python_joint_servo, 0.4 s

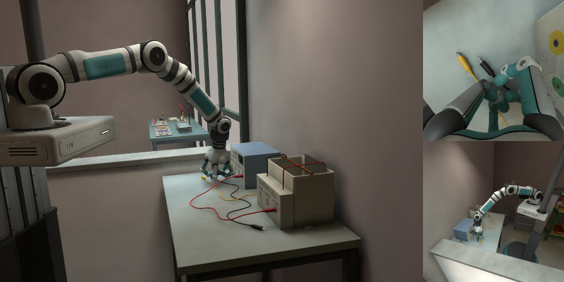R joints -53 72 63 -160 -43 -89, 420 579 14, -15 19 -97, 59 -77 -24, 39, tips 0 28 100, 14 -5 121, 16 22 108, -16 22 108, -14 -4 121. Torso joints 843. Base. Camera 649 -776 464, -17 96 -20, 99 16 -5
arm.servo_j([-0.929, 1.261, 1.099, -2.795, -0.743, -1.549])
arm.gripper.move(0.039)
arm.move_thumb(0.000, 0.028, 0.100)
arm.move_index(0.014, -0.005, 0.121)
arm.move_middle(0.016, 0.022, 0.108)
arm.move_ring(-0.016, 0.022, 0.108)
arm.move_little(-0.014, -0.004, 0.121)
torso.move(0.843)
base.move(0.000, 0.000, 0.000)

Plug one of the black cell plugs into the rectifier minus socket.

arm.servo_j([-0.934, 1.303, 1.060, -2.793, -0.736, -1.546])
arm.move_thumb(0.000, 0.028, 0.101)
arm.move_index(0.017, -0.005, 0.128)
arm.move_little(-0.017, -0.005, 0.128)
